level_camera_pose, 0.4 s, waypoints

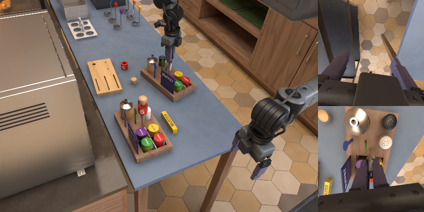R 86 706 1020, 1 100 0, 55 0 84, 14. L 299 672 440, 0 100 0, -38 0 92, 94. Base. Camera 851, 4 71 70, 100 -5 0
R522677505501600500555500584014 L575668360500600500462500592094 B500500500

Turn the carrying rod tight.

R521677505500600500589500545000
